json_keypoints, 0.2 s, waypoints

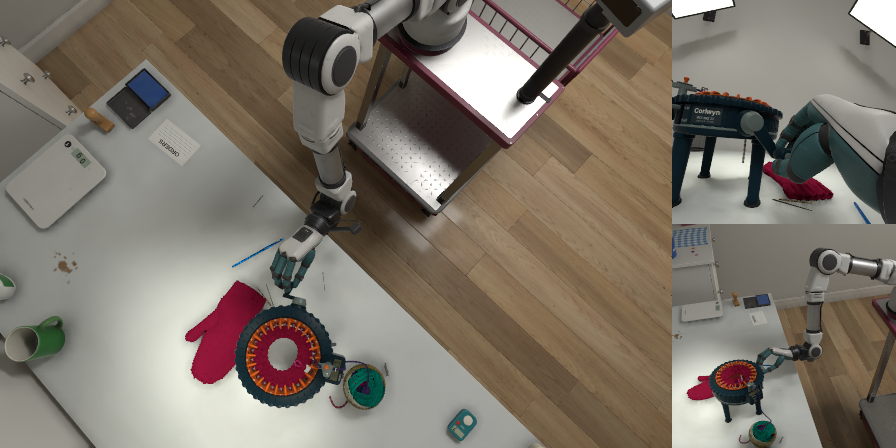R 982 112 88, 78 41 -47, 59 -26 76, 14, tips 15 34 124, 21 63 125, 4 63 125, -12 58 122. Camera 937 217 1047, -13 -13 -98, -70 71 0
{"arm": {"points": [887.8, 62.5, 144.9, 971.5, 115.9, 75.3, 991.7, 107.1, 101.4], "thumb": [15.2, 33.8, 123.7], "index": [21.0, 62.8, 125.4], "middle": [4.3, 63.3, 125.0], "ring": [-12.4, 58.0, 121.8]}}

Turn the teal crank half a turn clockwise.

{"arm": {"points": [890.5, 59.5, 134.6, 968.0, 128.4, 73.3, 982.1, 119.6, 84.5], "thumb": [16.6, 47.6, 119.2], "index": [20.2, 53.4, 122.6], "middle": [4.6, 57.9, 122.9]}}
